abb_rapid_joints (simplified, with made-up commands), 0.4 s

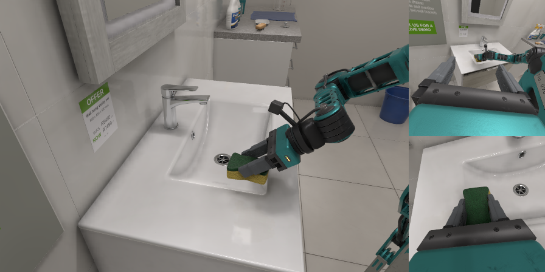R joints -9 51 -8 132 0 -92 -104, 392 -413 860, 54 -55 -64, -71 -70 0, 49. L joints 48 26 -2 141 -88 86 11, 312 64 1191, 26 -93 -26, -96 -27 1, 94. Torso joints 170. Camera 729 -57 1275, -43 -70 -57, -85 52 0
T_ROB_R: MoveAbsJ [-9.2,51.4,-8.0,131.7,0.0,-91.9,-104.3], v10, fine, tool0;
T_ROB_R: g_MoveTo 49.0;
T_ROB_L: MoveAbsJ [47.7,25.8,-1.7,141.4,-88.1,86.3,11.5], v10, fine, tool0;
T_ROB_L: g_MoveTo 94.0;
Set_torso [169.8];

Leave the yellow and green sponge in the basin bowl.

T_ROB_R: MoveAbsJ [-7.7,50.2,-3.5,123.9,2.5,-95.6,-100.6], v150, fine, tool0;
T_ROB_R: g_MoveTo 47.7;
